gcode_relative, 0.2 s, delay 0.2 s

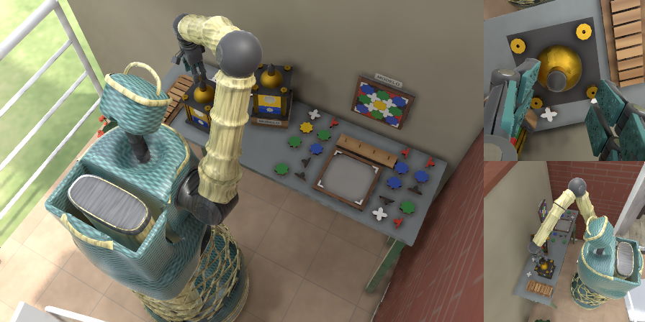R 493 116 301, 0 0 -100, 51 86 0, 59. Base. Camera -401 -694 1678, 40 29 -87, 49 -87 -6

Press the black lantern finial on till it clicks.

G91 G1 X-20.4 Y37.7 Z-0.7 A0.0 B0.0 C0.0 S60.4
